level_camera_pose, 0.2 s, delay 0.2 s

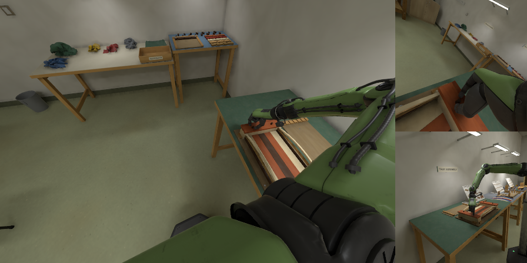R 314 562 489, -3 100 3, -68 -5 73, 8, tips 15 31 124, 16 63 126, 7 45 71, -10 40 65. Base. Head -23 52. Camera 648, 0 78 62, 100 0 0
R579641372497600503432495573008t500500500i500500500m500500500r500500500 B500500500 E500500

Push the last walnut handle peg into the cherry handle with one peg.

R579638372497600503432495573014t501494502m500500503r500501501
